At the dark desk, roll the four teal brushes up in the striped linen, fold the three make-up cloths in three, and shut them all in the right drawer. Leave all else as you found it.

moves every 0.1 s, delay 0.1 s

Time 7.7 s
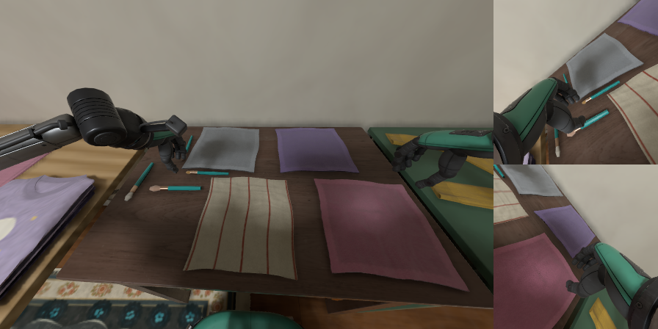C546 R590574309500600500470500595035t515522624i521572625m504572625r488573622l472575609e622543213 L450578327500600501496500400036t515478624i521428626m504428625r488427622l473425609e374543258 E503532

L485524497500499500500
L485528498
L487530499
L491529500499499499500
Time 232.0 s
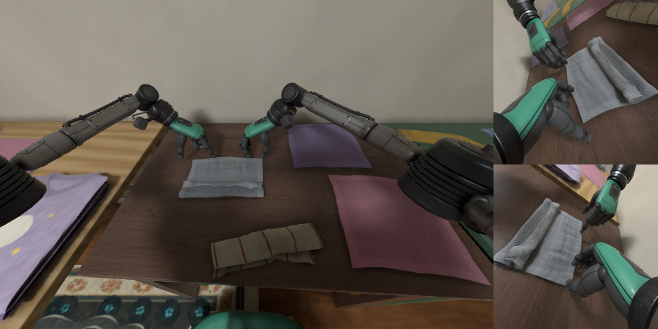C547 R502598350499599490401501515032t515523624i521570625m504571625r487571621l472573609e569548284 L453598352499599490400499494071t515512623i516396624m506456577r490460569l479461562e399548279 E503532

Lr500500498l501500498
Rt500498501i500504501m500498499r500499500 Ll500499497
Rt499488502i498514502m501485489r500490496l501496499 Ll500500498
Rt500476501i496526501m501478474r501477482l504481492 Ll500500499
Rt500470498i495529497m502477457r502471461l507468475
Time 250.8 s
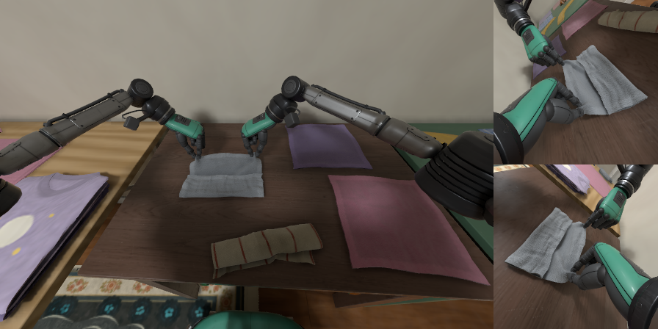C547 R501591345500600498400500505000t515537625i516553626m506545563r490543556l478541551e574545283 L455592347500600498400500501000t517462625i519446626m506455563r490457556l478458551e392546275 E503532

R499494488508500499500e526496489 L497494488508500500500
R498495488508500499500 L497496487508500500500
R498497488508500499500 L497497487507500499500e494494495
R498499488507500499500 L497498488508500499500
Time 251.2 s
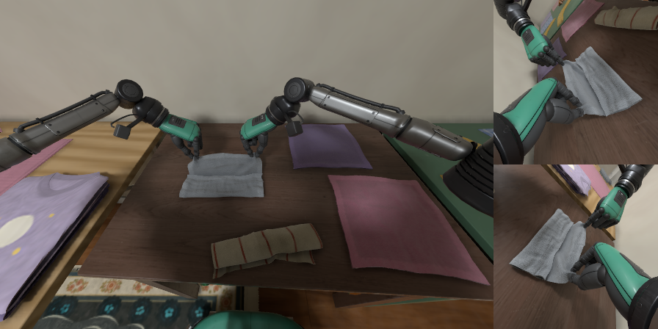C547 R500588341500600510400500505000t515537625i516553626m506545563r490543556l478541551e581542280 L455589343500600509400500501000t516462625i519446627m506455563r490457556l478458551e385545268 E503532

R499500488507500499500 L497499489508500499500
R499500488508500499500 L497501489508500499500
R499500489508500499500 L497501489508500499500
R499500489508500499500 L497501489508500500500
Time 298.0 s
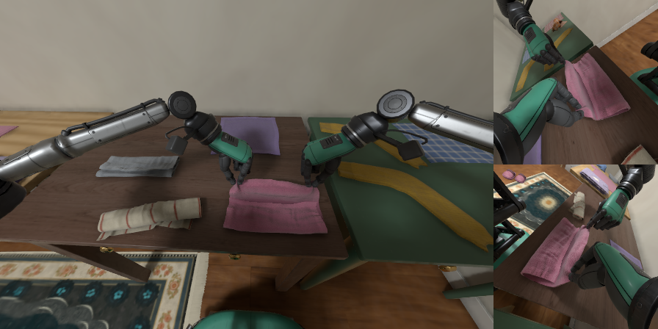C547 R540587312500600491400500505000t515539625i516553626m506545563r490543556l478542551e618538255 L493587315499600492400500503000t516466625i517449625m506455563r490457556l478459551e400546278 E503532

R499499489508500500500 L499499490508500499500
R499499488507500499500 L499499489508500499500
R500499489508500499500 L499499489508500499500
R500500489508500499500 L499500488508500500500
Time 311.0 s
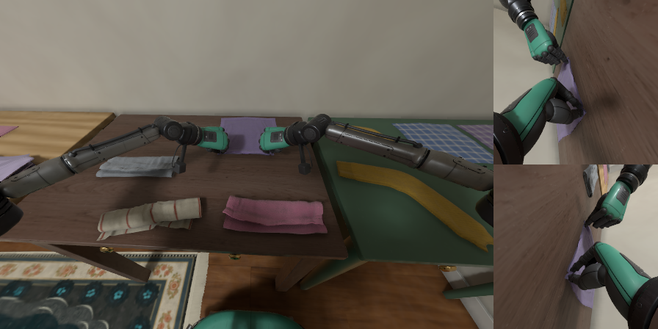C547 R517602360505584554401499510000t515537625i518552626m507545563r490542556l478542551e598548274 L474602362499584554400503493000t516463626i518448626m507455563r490458557l478459551e397552274 E503532

R503491496 L497490497
R503492497 L497491497
R502495498 L497495498
hold
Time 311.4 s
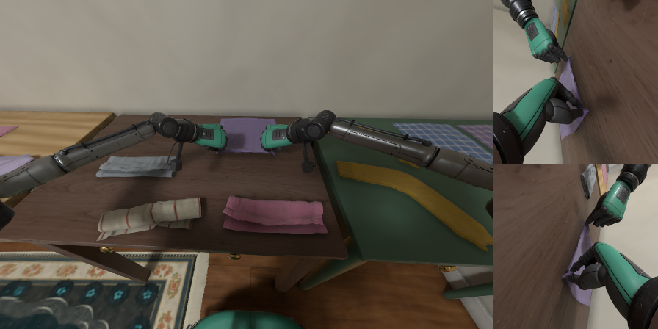C547 R518598359505584554401499510000t515537625i518552626m507545563r490543556l478542551e600547274 L473598361499584554400503493000t516463626i518447626m507455563r490457556l478458551e396551273 E503532

hold
Ri501485494
hold
R502498498499500500500 L499499497
R501496493497500500500 L499496493498501500500
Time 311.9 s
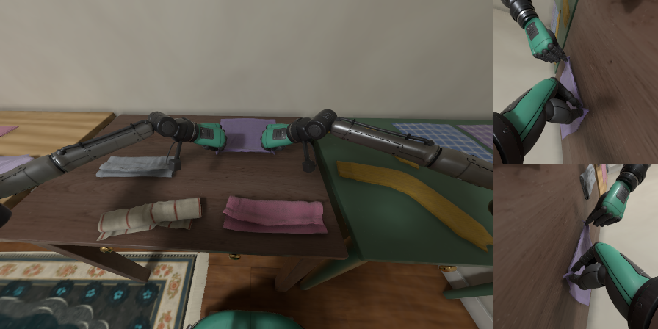C547 R518598358505584554401499510000t514538625i516553626m507545563r490543556l478542551e600546273 L473598361499584554400503493000t516463626i518447626m507455563r490457556l478458551e395550272 E503532

R501493486495500500500 L498493487495502500500
R500490480493500501500e507491496 L497491482493502500500e493491496
R499489476491499501500 L497490477492503501500
R499488473490499501500 L497489474491503500500
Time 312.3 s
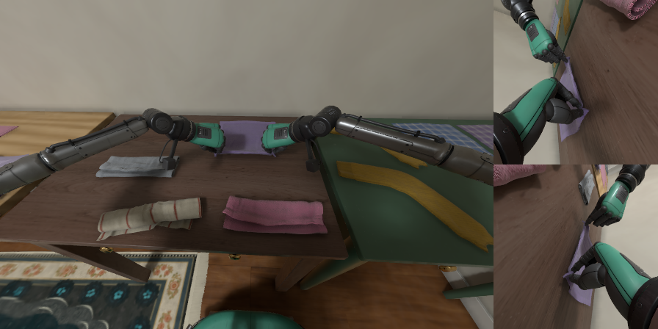C547 R518595352504588548400499510000t514538625i516553626m507545563r490543556l478542551e602545272 L473595355500588548400503495000t516463626i518447626m507455563r490457556l478458551e393549271 E503532

R499489471490499501500 L497489472489503500500
R499489470489499501500 L497490471489502500500
R499490470489499501500 L497491471489501501500
R499491469488500501500 L497492470489500501500
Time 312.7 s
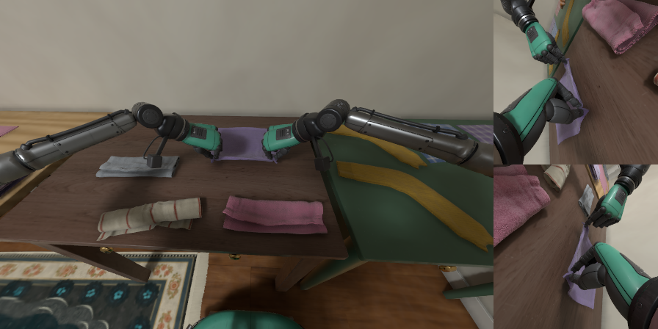C547 R518591340502593535400499508000t514538625i516553626m507545563r490543556l478542551e605542270 L472591343502593536400503498000t516463626i518447626m507455563r490457556l478458551e390546268 E503532

R499492469488500501500e507493494 L497492469488500501500
R498492469488500501500 L498492469488500501500
R498492470488500501500 L498492470488500501500
R498494471488500501500 L498494471488500501500
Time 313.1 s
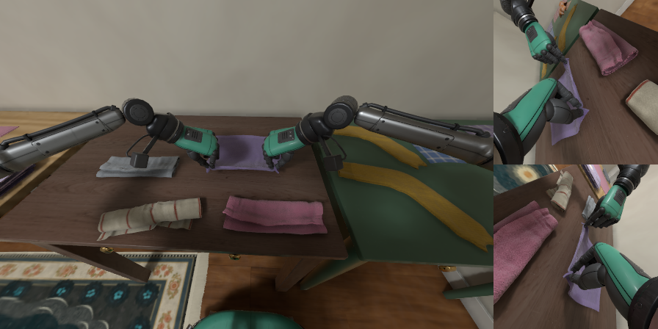C547 R517588328501598521400499508000t514538625i516553626m507545563r490543556l478542551e608540268 L471588331501598521400502498000t516463626i518447626m507455563r490457556l478458551e387544265 E503532

R499494473488500500500 L498495473488500501500
R499495475488500500500 L498495475488500501500e497494497
R499495477488500501500 L498496477488500501500
R498496477488500501500 L498496477488500501500
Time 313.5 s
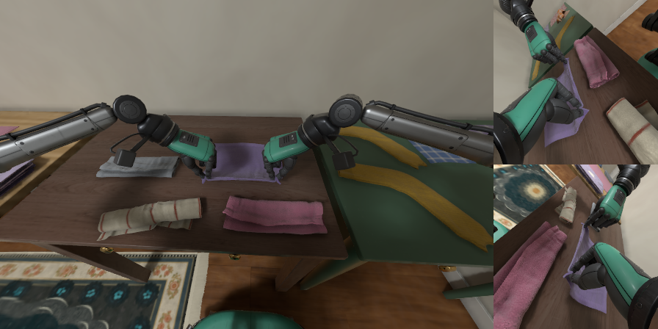C547 R517586317500600505400500509000t514538625i516553626m507545563r490543556l478542551e609540266 L470586320500600505400500497000t516463626i518447626m507455563r490457556l478458551e386542263 E503532

R499497479489500501500 L499497479489500500500
R499498483490500501500 L499498482490500500500
R499498487492500500500 L499499486491501501500
R499499490494500500500 L499499490493501501500
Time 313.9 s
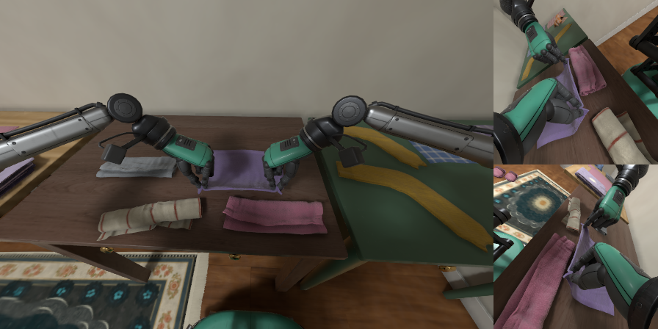C547 R516585309499600491400500509000t514538625i516553626m507545563r490543556l478542551e610540265 L470585311500600491400500498000t516463626i518447626m507455563r490457556l478458551e385542262 E503532

R500499494496500500500 L499499495
hold
R500499499
L500500499
hold
L500500500499500500500
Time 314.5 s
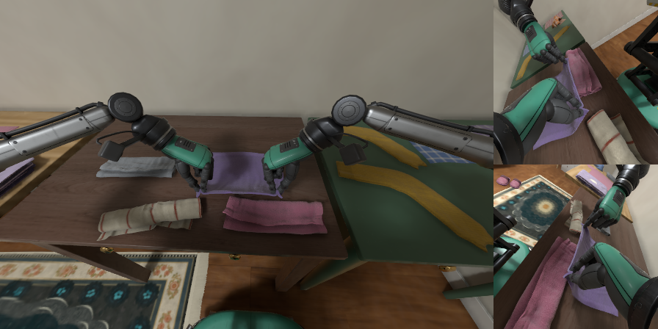C547 R516585306499599486400501509000t514538625i516553626m507545563r490543556l478542551e610540265 L470585309499599487400499498000t516463626i518447626m507455563r490457556l478458551e385542262 E503532

R501501500499500500500e499497501 L499501501498500500500
R501503501497500500500 L500503501497500500500
R501505502495500500500 L500505502496500500500
R500507503494500501500 L500506503494500500500
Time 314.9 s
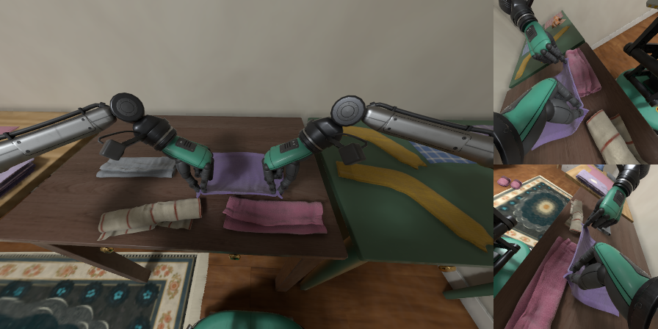C547 R516585307499599485400501509000t514538625i516553626m507545563r490543556l478542551e609540266 L470586310499599484400499498000t516463626i518447626m507455563r490457556l478458551e385542263 E503532

R500507504493500501500 L500506505493500500500
R501506505492500501500 L500506506492501501500
R501505506492500500500 L500506506492501501500
R501505506492500500500 L500505506492501500500
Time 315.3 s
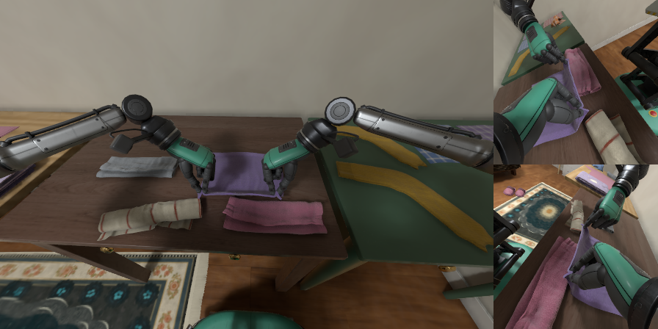C547 R516588308498597475400501509000t514538625i516553626m507545563r490543556l478542551e607542268 L470588311499597475400499499000t516463626i518447626m507455563r490457556l478458551e388544266 E503532

R501504506493500500500 L500504507493501500500
R501502507493500501500 L500502507493500500500
R501500507492500501500 L500501508492500501500
R501500508492500500500 L500500508492500501500
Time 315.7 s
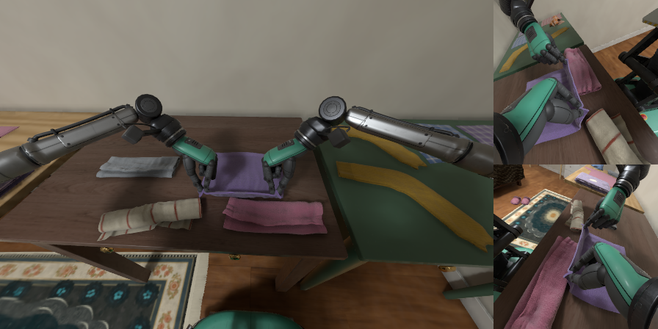C547 R516590310498594465400501508000t514538625i516553626m507545563r490543556l478542551e604544271 L470590313499594465400499500000t516463626i518447626m507455563r490457556l478458551e392546271 E503532

R501499509492500500500 L501499510492500501500
R501499510493500500500 L500499510493500501500
R501498511493500501500 L500498510492500501500
R501498511492500501500 L500498511492500500500
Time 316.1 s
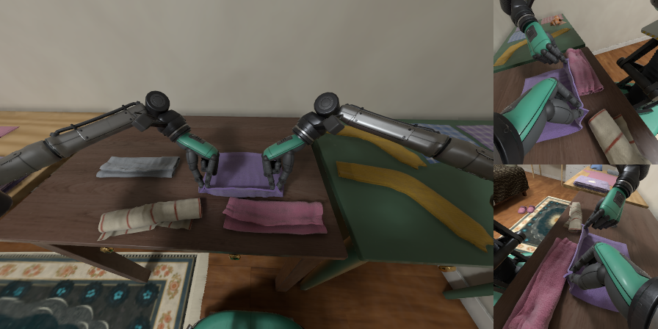C547 R516589313498589454400502508000t514538625i516553626m507545563r490543556l478542551e599545274 L470590317498589455400498500000t516463626i518447626m507455563r490457556l478458551e397547275 E503532

R501498512492500500500 L501499512492500500500e516498513
R501499511492499500500 L501500512493501501500
R501500512493500500500e484498510 L500500512493501501500
R501501512493500501500 L500501512492500501500
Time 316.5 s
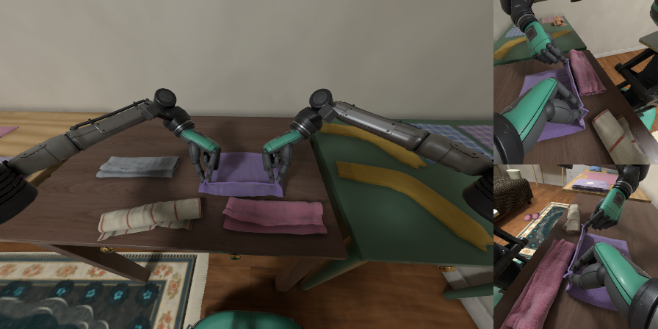C547 R517589318497583445400502508000t514538625i516553626m507545563r490543556l478542551e593546278 L471589321498584445400497500000t516463626i518447626m507455563r490457556l478458551e404547280 E503532

R501502513493500501500 L500502513492500500500
R501503513492500500500 L501503513493500500500
R501503512493500500500 L501503512493500501500
R501503510494500500500 L501503510494500501500
